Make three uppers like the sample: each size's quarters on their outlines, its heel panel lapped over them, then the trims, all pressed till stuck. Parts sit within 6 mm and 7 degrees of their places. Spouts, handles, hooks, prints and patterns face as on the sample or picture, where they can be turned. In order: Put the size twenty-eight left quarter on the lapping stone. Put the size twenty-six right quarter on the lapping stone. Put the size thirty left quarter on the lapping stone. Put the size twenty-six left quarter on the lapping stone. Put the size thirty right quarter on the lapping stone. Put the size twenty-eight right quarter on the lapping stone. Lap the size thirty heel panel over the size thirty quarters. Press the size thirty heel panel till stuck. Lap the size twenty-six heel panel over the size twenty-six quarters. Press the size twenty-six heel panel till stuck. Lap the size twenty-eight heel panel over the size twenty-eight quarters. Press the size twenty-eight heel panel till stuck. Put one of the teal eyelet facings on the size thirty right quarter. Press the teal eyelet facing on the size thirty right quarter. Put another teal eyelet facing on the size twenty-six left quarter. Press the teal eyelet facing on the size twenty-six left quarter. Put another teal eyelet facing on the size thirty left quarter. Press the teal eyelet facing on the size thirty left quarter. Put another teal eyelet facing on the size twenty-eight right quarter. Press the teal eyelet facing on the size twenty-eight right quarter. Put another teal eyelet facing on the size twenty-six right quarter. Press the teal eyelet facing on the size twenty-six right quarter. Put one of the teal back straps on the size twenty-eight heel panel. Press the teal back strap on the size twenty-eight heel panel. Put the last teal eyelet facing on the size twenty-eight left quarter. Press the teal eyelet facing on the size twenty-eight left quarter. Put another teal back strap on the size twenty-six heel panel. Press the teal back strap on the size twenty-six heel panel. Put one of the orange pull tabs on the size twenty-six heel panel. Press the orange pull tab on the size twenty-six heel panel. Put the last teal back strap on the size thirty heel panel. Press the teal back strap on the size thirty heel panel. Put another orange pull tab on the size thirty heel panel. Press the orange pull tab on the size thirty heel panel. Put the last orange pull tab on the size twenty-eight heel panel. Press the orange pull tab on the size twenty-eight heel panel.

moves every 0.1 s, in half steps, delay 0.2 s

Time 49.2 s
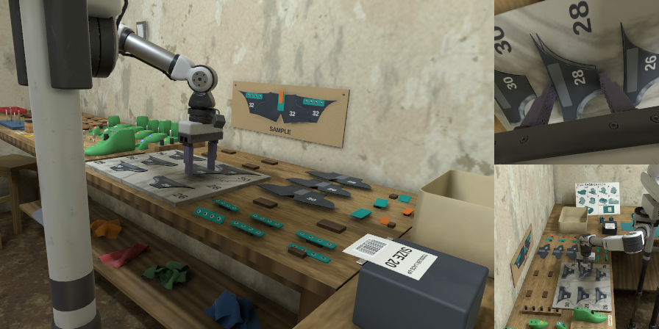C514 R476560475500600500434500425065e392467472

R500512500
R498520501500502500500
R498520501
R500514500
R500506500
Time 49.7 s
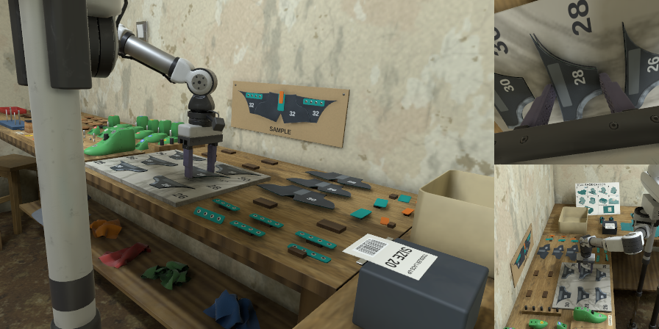C514 R475563475500600500434500425065e392469472

R500502500500500500510
R500502500500500500507
hold
hold
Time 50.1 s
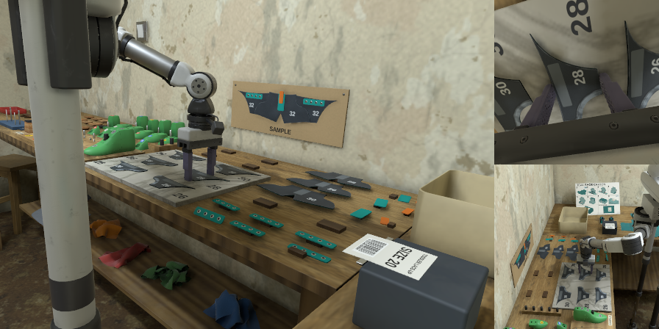C514 R475564475500600500433500425065e392469473

hold
hold
hold
hold
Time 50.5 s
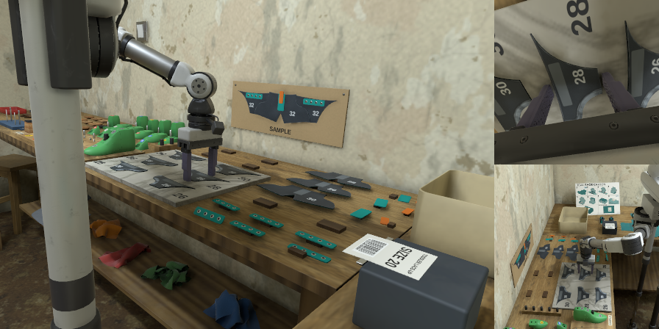C514 R475564475500600500433500425072e392469473

R502478499
R510456497
R538448486500498500500
R570454475500494500528
R591472471500494500500
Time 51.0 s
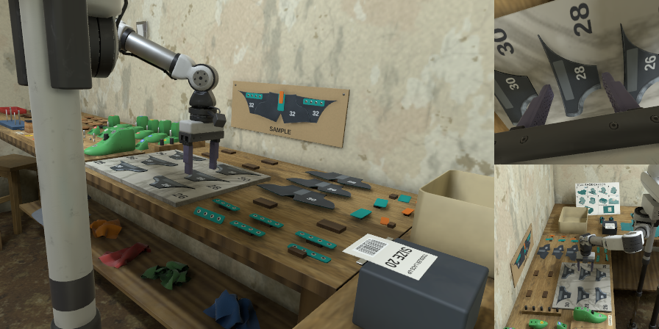C514 R479556473500600500434500425072e394465473

R601488466500494500500
R602498464500494500500
R603500466500494500500
R603500466500494500500
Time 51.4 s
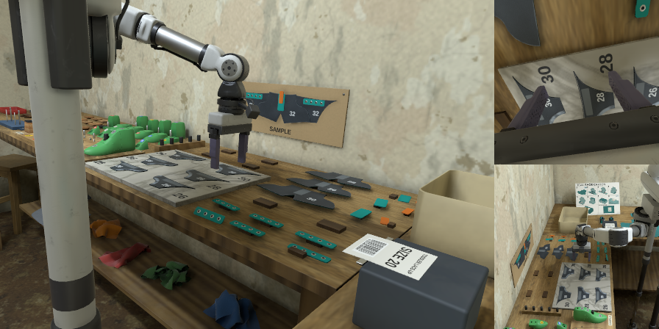C514 R500553466500600500438500422100e415465481

R604500463499494498500
R602500464499494498500
R601502466500494500500
R599506467500494500500
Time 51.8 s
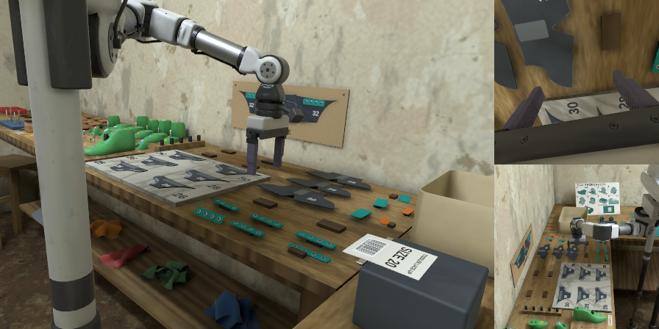C514 R522552458500600500441500419100e439467484

R591510469499494498500
R563520479
R530528490502498499500
R509522495
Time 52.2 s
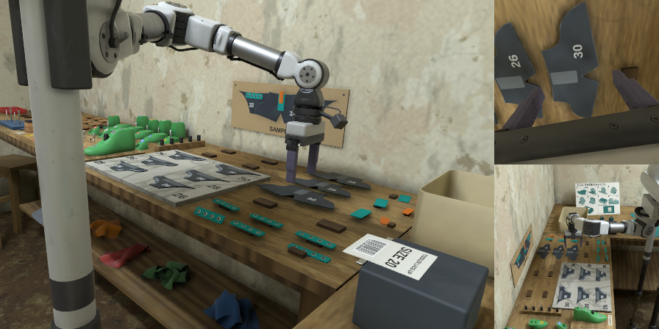C514 R540555452500600499445499417100e458471482

R502508499
hold
hold
hold
R500520500
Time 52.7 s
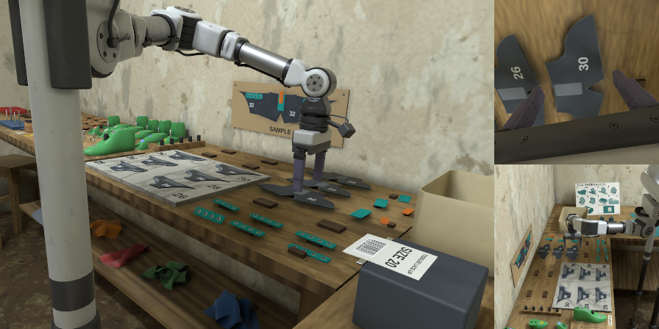C514 R542558452500600500445500416100e460473482

R500538500
R500538500
R500524500
R500512500
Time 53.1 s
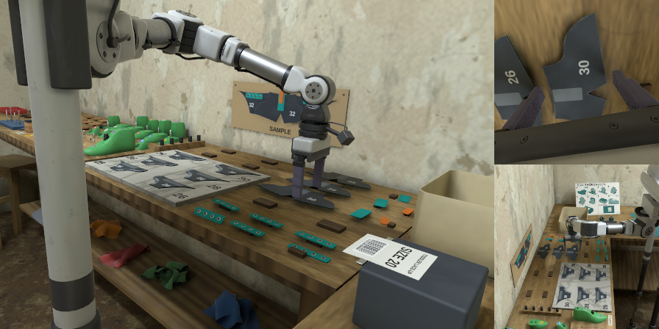C514 R542563452500600500445500417100e461475482

hold
hold
R500500500500500500479
hold
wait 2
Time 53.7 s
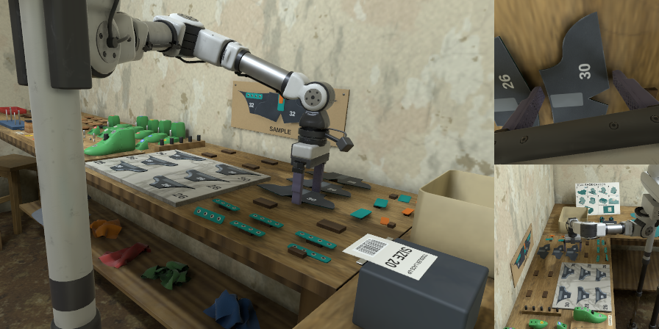C514 R542565452500600500445500417100e462477482

hold
hold
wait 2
R501478502
R495456505
